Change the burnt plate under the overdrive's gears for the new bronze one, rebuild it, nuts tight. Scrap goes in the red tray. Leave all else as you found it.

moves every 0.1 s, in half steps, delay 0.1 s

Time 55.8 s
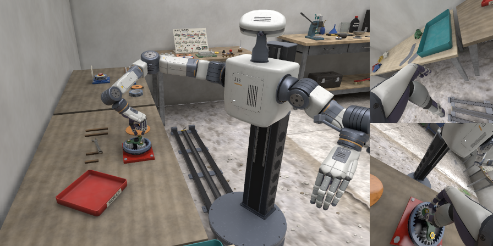C526 R443655541500600501600500497007t515531624i515563626m507544575r490540566l478539560e454586604 L597631404500600500572500569096t515512623i521394624m504394625r487393622l472396602e674628455

R500500500500628502500
R502498500498626502500
R502500502498622502500
R502498502498614502500
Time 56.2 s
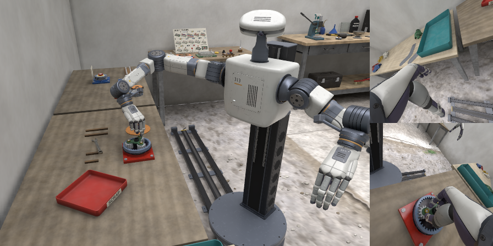C526 R443655542500600501562501421007t515531624i515563626m507544575r490540566l478539560e460589625 L597631404500600500572500569096t515512623i521394624m504394625r487393622l472396602e674628455

R502500500498602502500
R502500498498590502500
R502502498498578502500e526504535 Le500498500
R500502498498552500500e515492517
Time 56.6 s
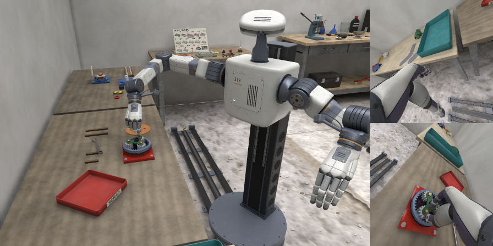C526 R443655542500600501499501400007t515531624i515563626m507544575r490540566l478539560e469593640 L597631405500600500572500569096t515512623i521394624m504394625r487393622l472396602e674628455

R498500500498528500500e505480505 Le500498500
hold
R498500502500504500500
hold
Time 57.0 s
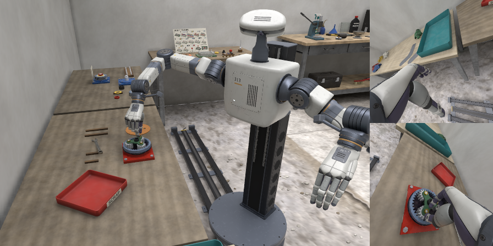C526 R443655542500600500481500402007t515531624i515563626m507544575r490540566l478539560e471591642 L597631405500600500572500569096t515512623i521394624m504394625r487393622l472396602e674628456

hold
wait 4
R502500500t500505500i501494500
R502502498
R502504498t500505500i501494500
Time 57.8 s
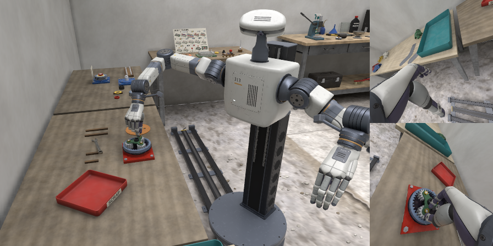C526 R443656542500600500480500402004t515533625i516560626m507544575r490540566l478539560e471591642 L597631405500600500572500569096t515512623i521394624m504394625r487393622l472396602e674628455

R502506500t500504499i501495499m500500499
R500508500t500508497i501491497m500500497r500500497l501500498
R500508500500496500500t499501500i499500500m499500500r501500500l501500500
R502508498502476500500t499498500i499501500m500500501r500500501
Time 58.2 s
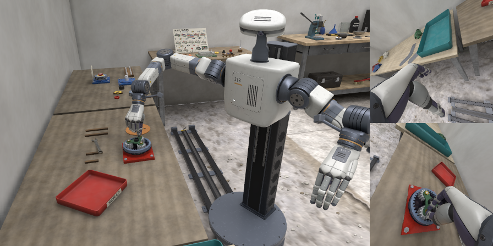C526 R443656542500600500480500402000t515540623i517553624m506544573r490540565l479539559e471591642 L597631405500600500572500569096t515512623i521394624m504394625r487393622l472396602e674628455

R502510500502452500500t500501500i500498500m500500501r500501500l500499500e485496481
R500510500502432498500t501505498i501494498m500500497r500500497l500500497e477500470
R500510500500418498500e472508463
R502510500500406498500t500504499i500496499m500500497r500500497e463502443
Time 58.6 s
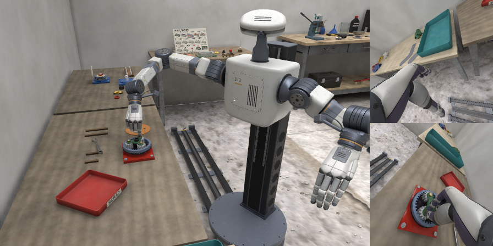C526 R443656541500600501514501401000t516540623i517552625m506544572r490540564l479539558e468590639 L597631405500600500572500569096t515512623i521394624m504394625r487393622l472396602e674628456

R502510502500392498500t500503499i501497499m500500497r500500497l501501498
R502510502500382498500m500500497l501501498
R502510502500374498500t500501500i500499500m500500497r500501497l500501498
R502510502500374498500r500501499
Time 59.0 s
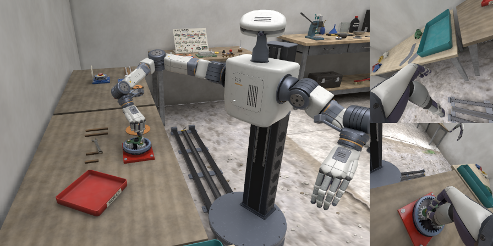C526 R444656541500600500577500436000t515540623i517552624m506544568r490540561l479540555e461589625 L597631404500600500572500569096t515512623i521394624m504394625r487393622l472396602e674628455

R502510502502372500500
R500510502502374500500t500501500i500502500m500500501l500500501e475492394
R500510502502372500500r499500501e484486404
R497510504502372498500t499500500i500503500m500500502r499500502l500499502e492476415
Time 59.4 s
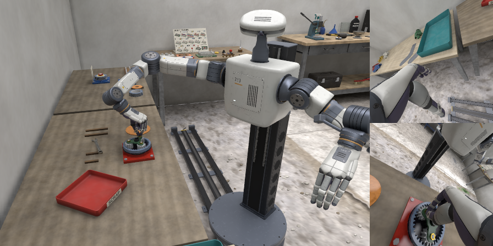C526 R444656541500600499599501515000t516539624i517551624m506544568r490541560l478541555e454587605 L597631405500600500572500569096t515512623i521394624m504394625r487393622l472396602e674628455

R497510504502372498500t499500500m500500502r500500502e497478433
R498510502502374498500t499502500i500499500e500482451
R498508502502374500500t500504499i500496499m500500499r500500499l501500499e501486470
R498510502502374500500t500506498i501494498m500500497r500500497l501501498e502482486
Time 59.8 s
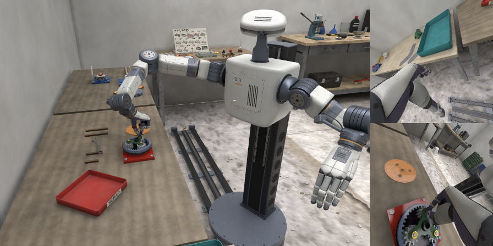C526 R444656542500600500553500585000t516541623i517553624m506544570r490541562l478540556e453583592 L597631404500600500572500569096t515512623i521394624m504394625r487393622l472396602e674628455

R498510502500374500500t500504499i501494499e504480503
R496510501500372500500t500502499i501496499m500500497r500501497l500501498
R496510501500372498500t500501500i501497500
R496510499500374498500t500501500i500499500m500500499r500501500
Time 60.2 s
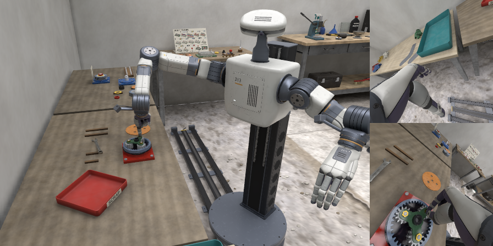C526 R444656542500600500471500596000t516540624i517552625m506544566r490541559l479541554e454579592 L598631405500600500572500569096t515512623i521394624m504394625r487393622l472396602e674628455

R496510497500374500500t500501500m500500502r500500502l500499501
R498510498500374500500t499500500i500501500m500500503r500499503l500499502e512516595
R498510498500372500500t500499500m500500504r500499503l501499503e520548621
R498510498500374498500i500501500e532560635
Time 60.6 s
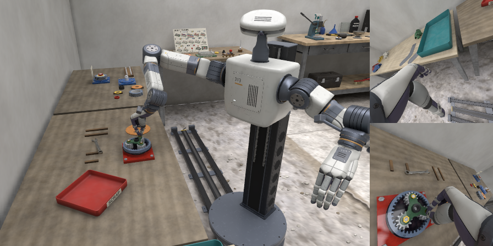C526 R444656542500600500409500542000t515540624i517552625m506544568r490541561l478540555e455579606 L597631405500600500572500569096t515512623i521394624m504394625r487393622l472396602e674628455

R498510500500372500500m500500503r500500502l501500502e546552634
R500510498500376500500r500500502
R502510498498384500500l500500501
R502510500498396498500m500500501l500500501
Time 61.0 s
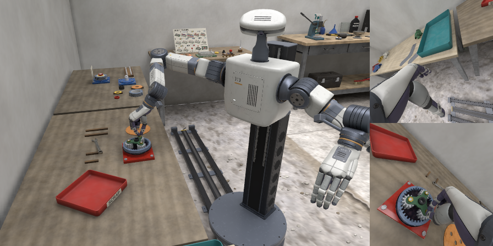C526 R443656542500600501408500461000t515539624i517552624m506544571r490541563l479540557e463588630 L597631405500600500572500569096t515512623i521394624m504394625r487393622l472396602e674628456

R502510500498408498500r500500501
R502510500498422500500i500501501m500500501
R502510500498448500500l500500501
R502510500500474500500
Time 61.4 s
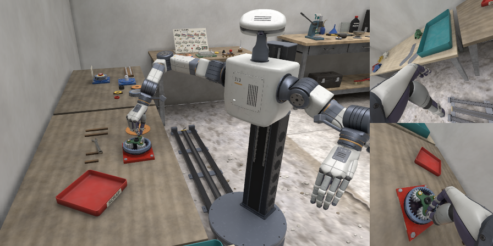C526 R443656541500600500445500416000t515539624i517552625m506544572r490541564l479540558e471593642 L597631405500600500572500569096t515512623i521394624m504394625r487393622l472396602e674628456

hold
hold
R502508502m500500501
R502506502t500499500i499503500r500499501
R502502502500504498500t500496501i499507501
